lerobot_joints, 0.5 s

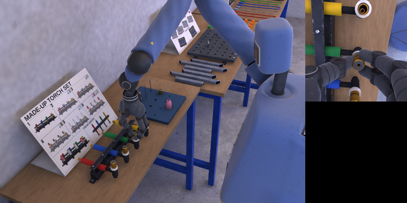R joints 132 8 -112 116 -58 31 13, 571 124 87, 0 0 -100, -99 -11 0, 7, tips 0 -15 176, 15 13 178, -15 15 177. Torso joints 505. Base. Camera -79 963 998, 45 -68 -58, -86 -52 -5
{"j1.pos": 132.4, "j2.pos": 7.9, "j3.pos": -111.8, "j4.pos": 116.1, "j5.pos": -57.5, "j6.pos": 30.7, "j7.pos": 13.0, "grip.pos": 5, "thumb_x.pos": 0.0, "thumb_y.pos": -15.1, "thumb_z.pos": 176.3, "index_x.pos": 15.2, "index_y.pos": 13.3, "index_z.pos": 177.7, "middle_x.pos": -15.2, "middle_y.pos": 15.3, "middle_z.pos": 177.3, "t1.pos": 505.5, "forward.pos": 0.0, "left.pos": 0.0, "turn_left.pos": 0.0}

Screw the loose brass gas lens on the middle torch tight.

{"j1.pos": 128.3, "j2.pos": 9.5, "j3.pos": -107.1, "j4.pos": 116.2, "j5.pos": -63.6, "j6.pos": 29.0, "j7.pos": 67.6, "grip.pos": 0, "thumb_x.pos": 0.0, "thumb_y.pos": -1.9, "thumb_z.pos": 170.5, "index_x.pos": 15.2, "index_y.pos": 4.5, "index_z.pos": 174.4, "middle_x.pos": -15.2, "middle_y.pos": 7.6, "middle_z.pos": 174.3, "t1.pos": 505.7, "forward.pos": 0.0, "left.pos": 0.0, "turn_left.pos": 0.0}
